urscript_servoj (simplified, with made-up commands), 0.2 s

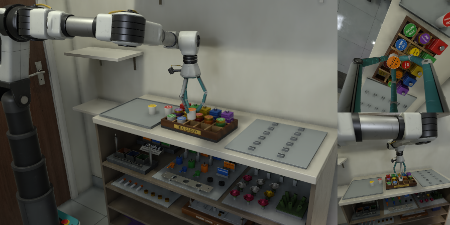R joints 78 86 -92 100 86 -76 19, 437 -601 110, 0 0 -100, 100 -8 0, 39, tips 0 -26 199, 22 13 199, -23 13 199. Torso joints 496. Base. Camera -709 -1270 604, 77 53 -36, 55 -83 -4
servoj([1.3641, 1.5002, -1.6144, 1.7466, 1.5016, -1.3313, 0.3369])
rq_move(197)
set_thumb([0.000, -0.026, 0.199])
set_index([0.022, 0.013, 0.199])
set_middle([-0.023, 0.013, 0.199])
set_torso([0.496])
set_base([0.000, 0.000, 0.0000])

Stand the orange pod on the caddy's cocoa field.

servoj([1.3440, 1.4756, -1.6816, 1.7181, 1.4856, -1.2432, 0.3405])
rq_move(219)
set_thumb([0.000, -0.024, 0.199])
set_index([0.018, 0.010, 0.198])
set_middle([-0.020, 0.012, 0.198])
set_torso([0.498])
set_base([0.000, 0.000, -0.0001])
